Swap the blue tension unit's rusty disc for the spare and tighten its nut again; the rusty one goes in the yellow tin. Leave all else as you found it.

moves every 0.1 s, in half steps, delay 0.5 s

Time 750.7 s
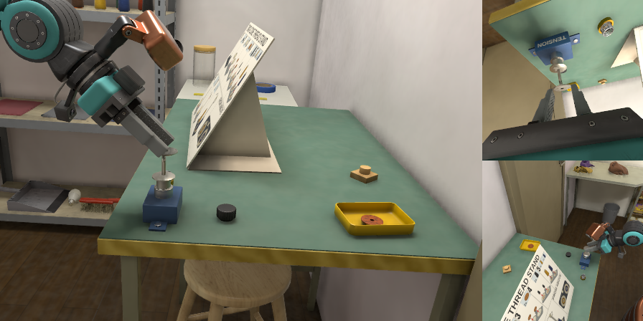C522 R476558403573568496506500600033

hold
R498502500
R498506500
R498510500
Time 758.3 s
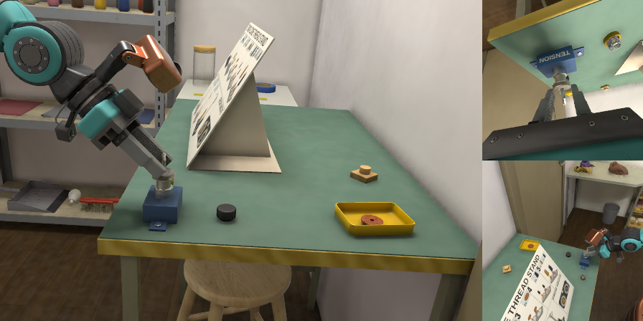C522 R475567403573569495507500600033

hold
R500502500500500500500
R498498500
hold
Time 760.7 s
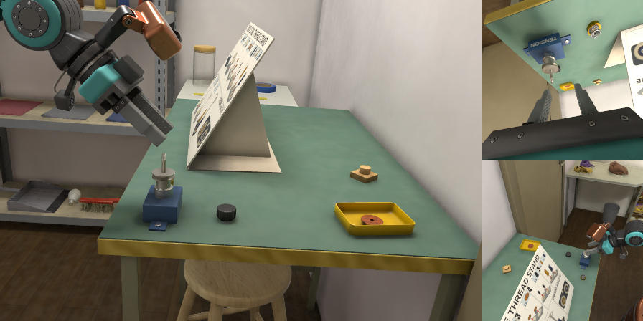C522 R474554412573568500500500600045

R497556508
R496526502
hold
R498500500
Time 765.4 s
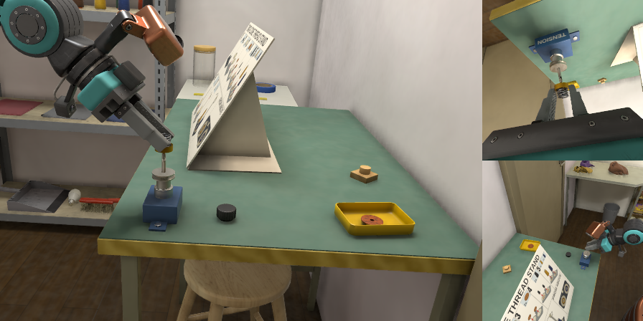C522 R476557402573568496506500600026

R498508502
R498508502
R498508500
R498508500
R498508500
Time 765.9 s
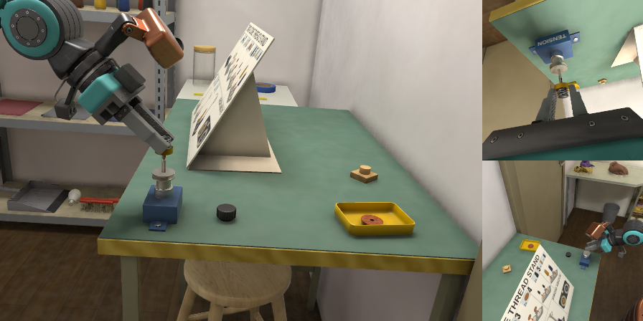C522 R476558402573568496505500600026

R498506500
R498506500
R498504500
R498504500
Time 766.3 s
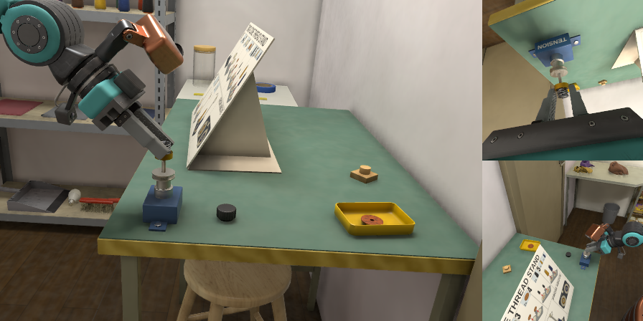C522 R476560402573568496505500600026

R498504500
R498506500
R498508500
R498508502
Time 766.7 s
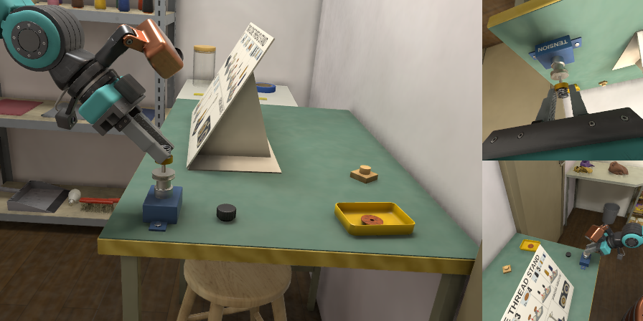C522 R476561402573568496505500600026

R498508500
R498508500
R498508500
R500508500
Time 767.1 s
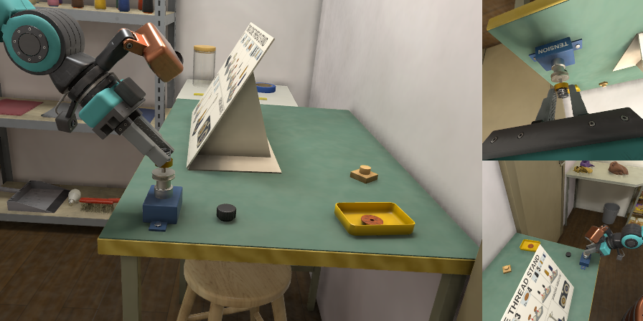C522 R476563402573568496505500600026

R500506502
R498502500
hold
R498502500500500502500
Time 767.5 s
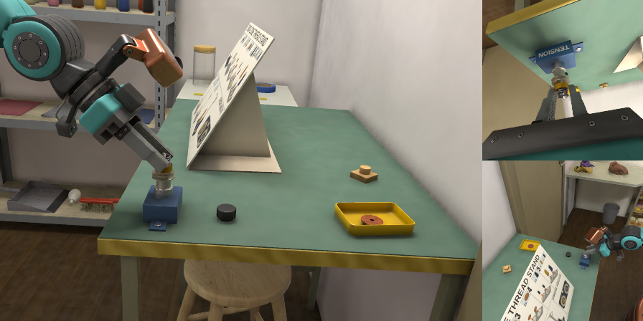C522 R476565402573568496505500600026

hold
hold
hold
R498498500500500500500
hold
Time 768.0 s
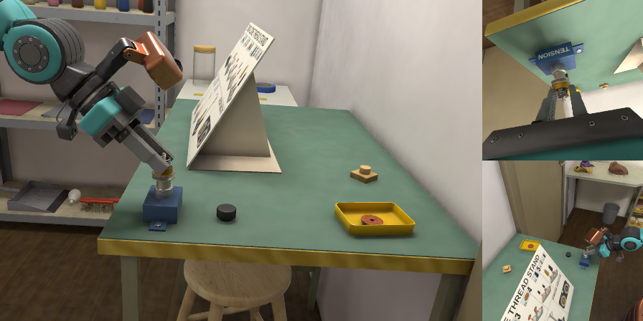C522 R476565403573568496505500600026

hold
hold
R498498500500500500518
hold
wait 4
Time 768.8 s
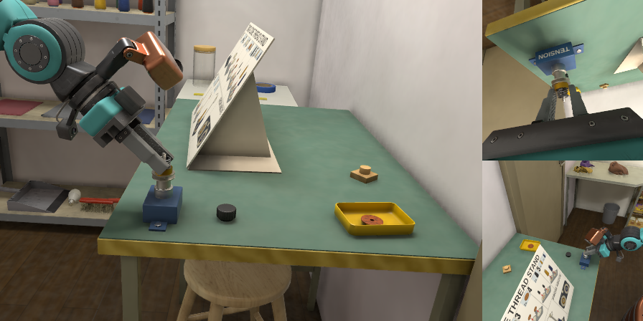C522 R476565403573568496506500600026

R498486500
R500472500500500502500
R506446501495496506500
R516430500493492513500
R534444500485482529500
R551470497479472542503
R565496497476462552500
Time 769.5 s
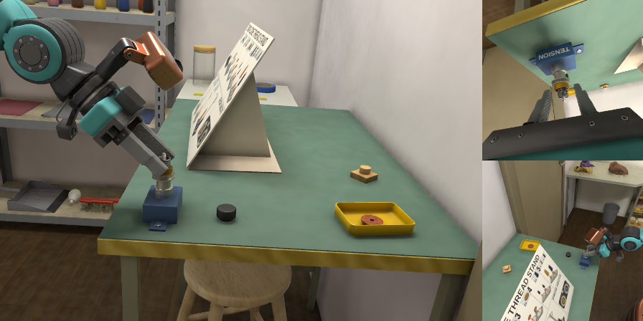C522 R476564402573568496506500600044

R567502495476458554500
R565506497480456554500
R561510497484454553500
R555526498488454553500
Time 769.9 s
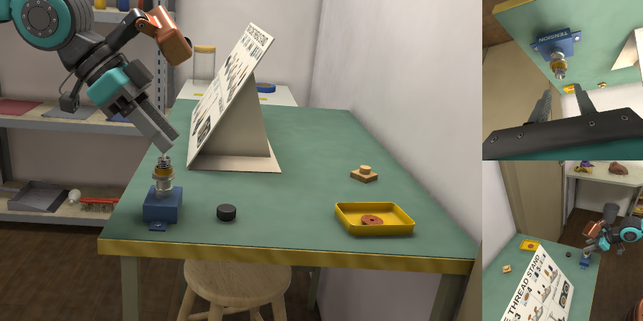C522 R480554402565576496498507600044

R545544497492454551500
R528570499495458544500
R510584499498466534500
R498574500500476522500
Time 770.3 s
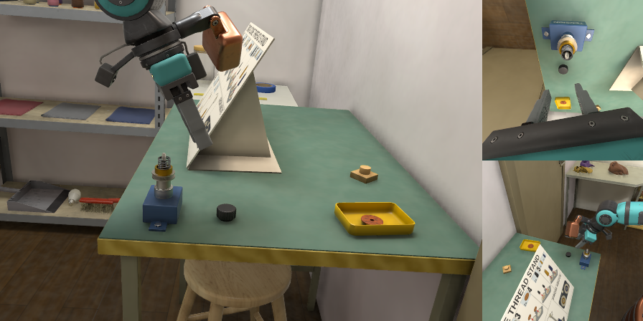C522 R492555402537593497468515594047

R496550500501486512500
R498524500
R498508500500498502500
hold
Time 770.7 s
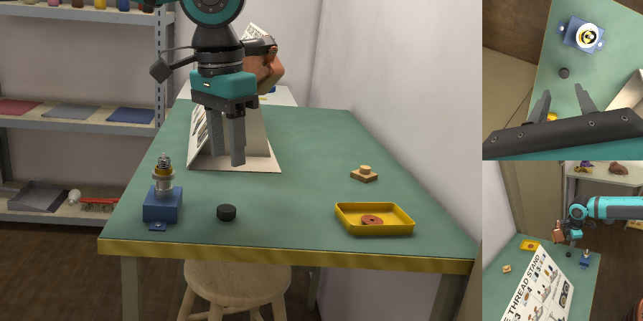C522 R500565401508600499440505580047

hold
R498508500
R498518500
R496536500
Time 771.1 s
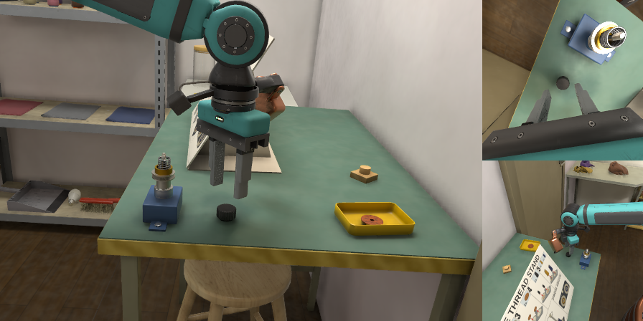C522 R500574401500600500433500574047

R496546500500500500497
R496542500
R498532500
R498516500
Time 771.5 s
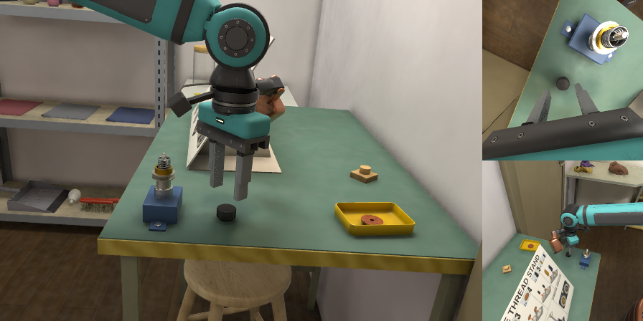C522 R500575401500600499433500574047

hold
hold
hold
R498496500500500500460
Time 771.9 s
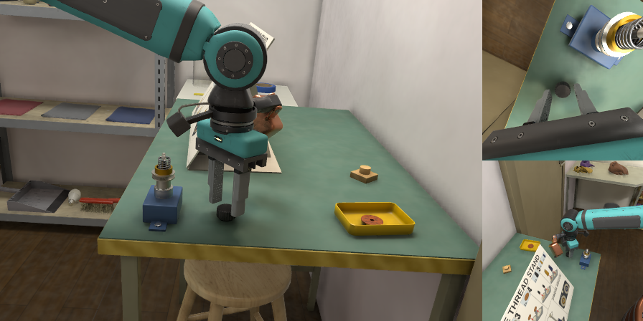C522 R499583401500600499433500574044

R498496500500500500460
R498496500500500500470
hold
hold
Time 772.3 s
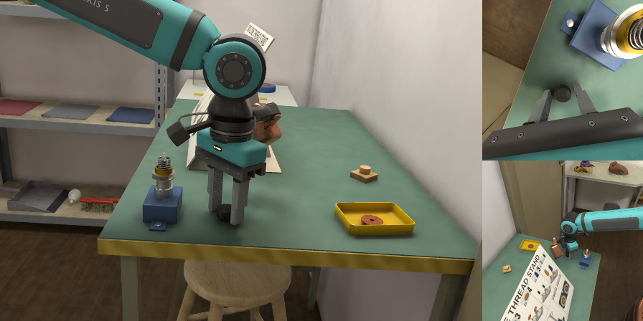C522 R499584401500600499433500574044

hold
R500486502500490500500
R500470502500476500500
R498442500500454500500
R498416500500432500500
R496396500500414500500
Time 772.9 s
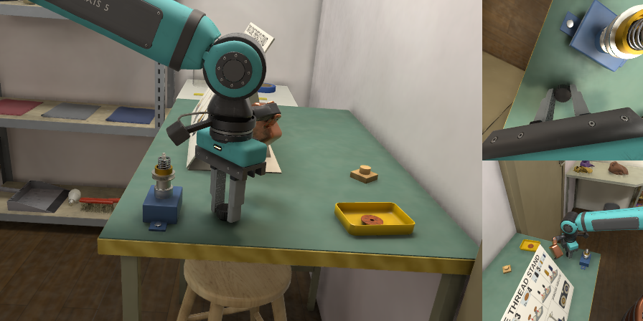C522 R499584401500600499433500574029

R494388501500404500500
R484402500500400500500
R472422501500398500500
R458450501500398502500
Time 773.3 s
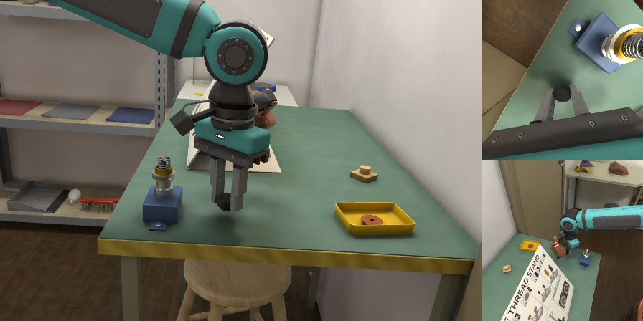C522 R499576401500600499417500555029

R445468504500398502500
R437484505500398500500
R431492505500396500500
R431496505500398500500
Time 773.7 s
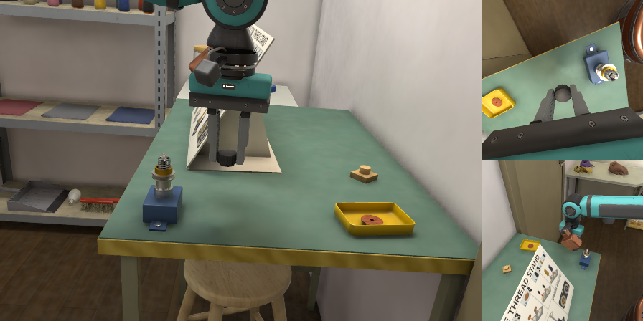C522 R497558401501600500400501497029

R433498503500402502500
R443504504500418500500
R455510503500438500500
R472518501498462500500
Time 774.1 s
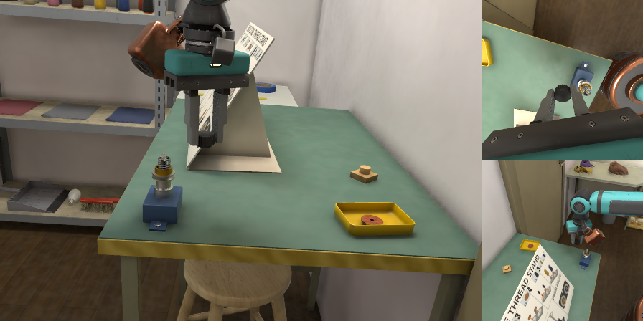C522 R487554402501600500422501437029

R486520500
R494516499500494500500
R498506500500498500500
hold
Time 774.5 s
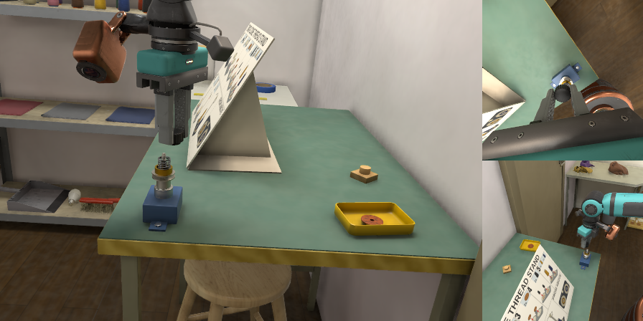C522 R476555403501600501465501406029

hold
hold
R498502502
R498506502
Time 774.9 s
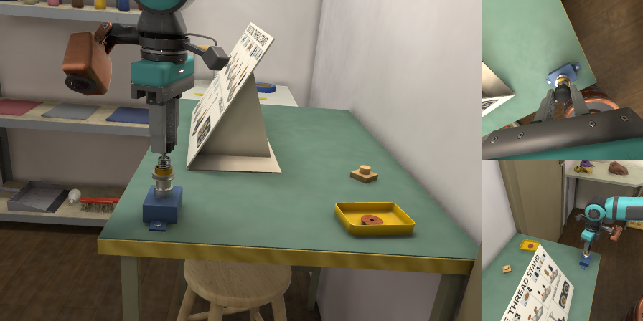C522 R475558403501600500473500404029

R498508502
R498508500
hold
R498498500
hold
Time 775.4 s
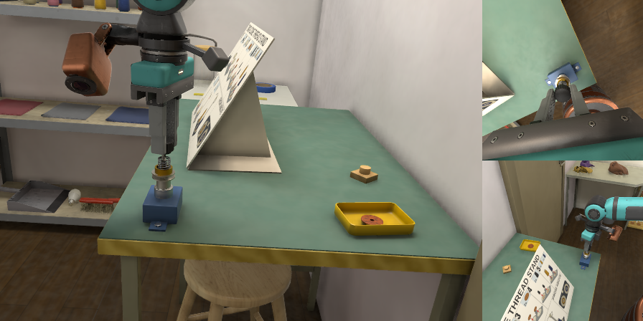C522 R475559403500600500473500404029

hold
hold
hold
R498494502500510500500
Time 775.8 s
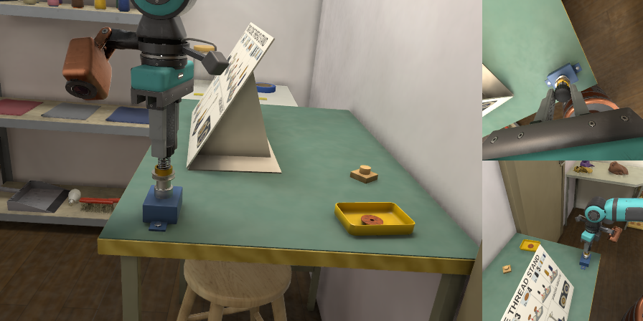C522 R475560403501600500473500404029

R498498500500526502500
R498498500500562502500
R498498500502598500500
R498498500500622500500
R496496500500630500500
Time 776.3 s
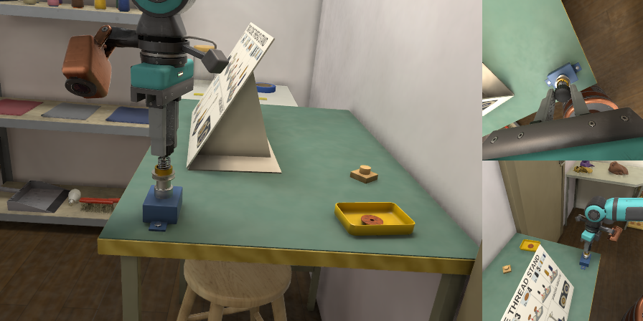C522 R475559403501600500472500404029

R498498500500630500500
R496498500502630498500
R496498502502630498500
R496498502500630500500
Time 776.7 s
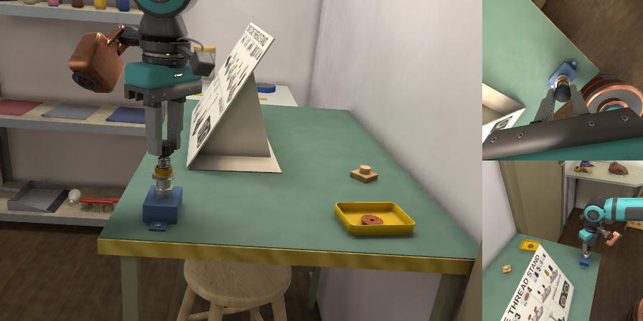C522 R475559403500600500428500431029

R498498502500630500500
R498498502500630500500
R498498502500632498500
R498498502500632498500
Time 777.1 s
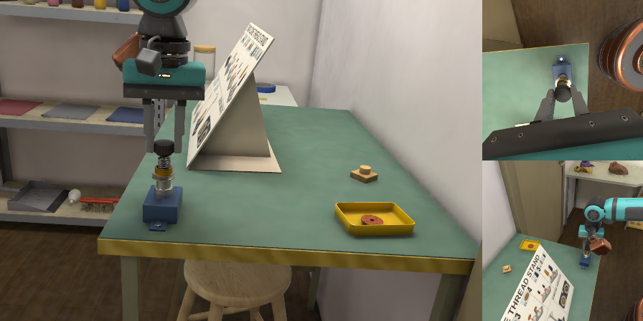C522 R474559402500600500400500506029

R498498502500630498500
R498498502500630500500
R498498502500630500500
R500498502500630500500
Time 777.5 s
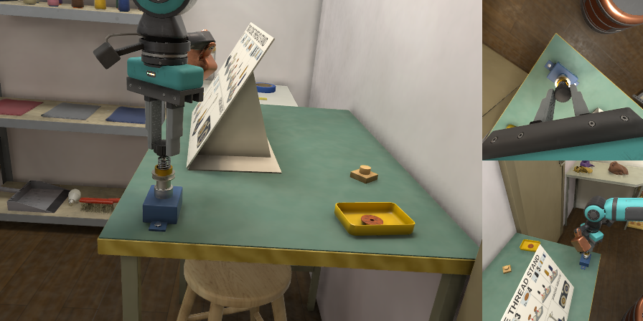C522 R474559403499600500436500577029

R500496502500630500500
R500496502500630500500
R500498500498632500500
R498498500498632500500
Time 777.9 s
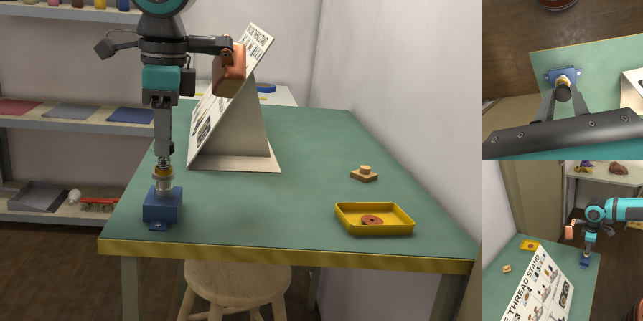C522 R474559403500600500513500599029

R498498500498630500500
R500498500500630500500
R500498500500630500500
R500498500500632500500
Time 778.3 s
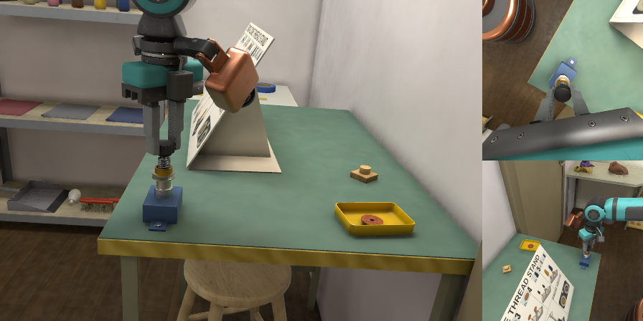C522 R475559403500600501581500558029

R498498500500632500500
R498498500500630500500
R498498500500630502500
R498498500500624502500
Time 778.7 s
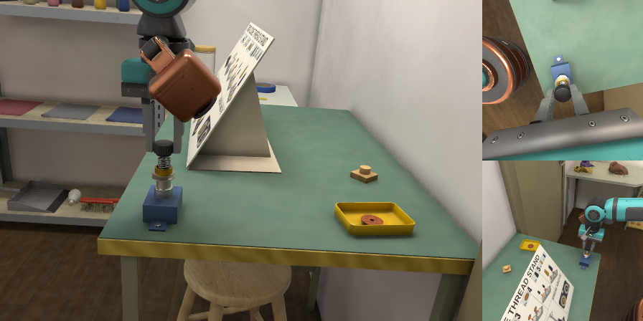C522 R475559403500600500598500480029

R498498500502586502500
hold
hold
hold
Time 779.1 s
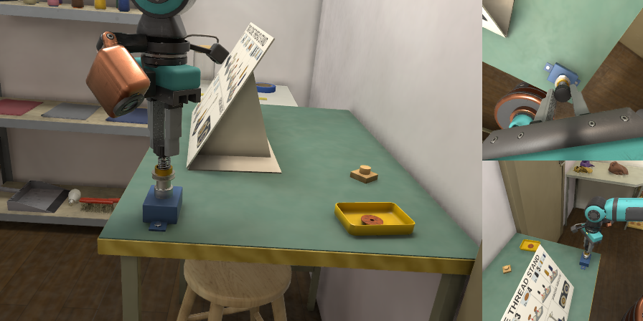C522 R475559403500600500552500415029

hold
R498496500498500500512
R496496500498490500500
R496498500500452498500
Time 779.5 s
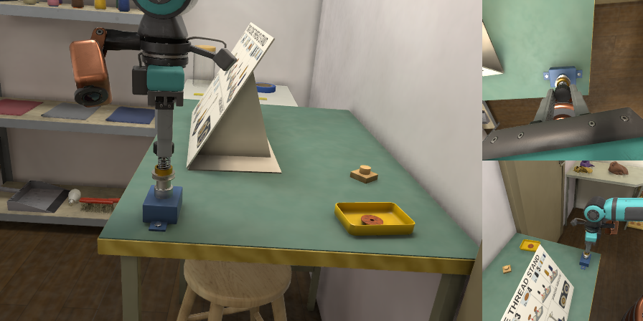C522 R475560403500600500517500401029

R498498500500408500500
R498498500500378500500
R500498502500370500500
R498498502500368500500
R498498500500368498500
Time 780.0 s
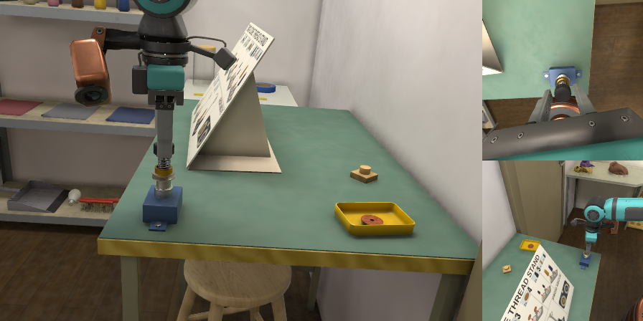C522 R475559403500600500526500403041

R498498500500368498500
R498498500500368498500
R498498500500368500500
R498498500500368500500
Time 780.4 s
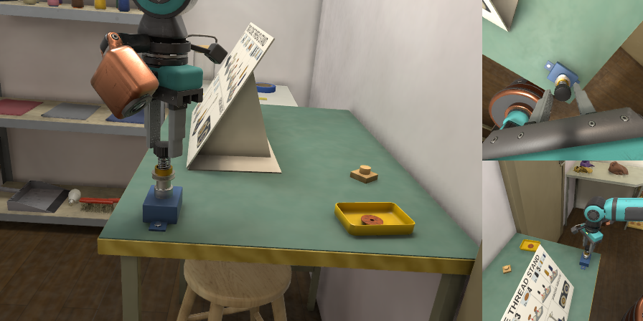C522 R475559403499600500586501450041

R498496500500368500500
R498496500500368498500
R498496500500368498500
R498498500500368500500
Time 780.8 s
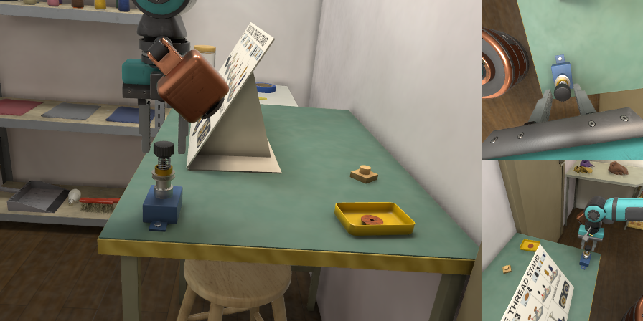C522 R475560403500600500595500530041

R498498500500368500500
R498498500500368500500
R498498500502368500500
R498498500500368500500
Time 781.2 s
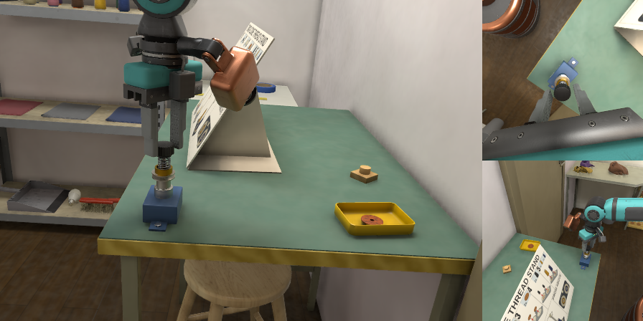C522 R475559403500600500542500591041

R498498500500368500500
R498498500500368500500
R498498500500368502500
R500498500500368502500
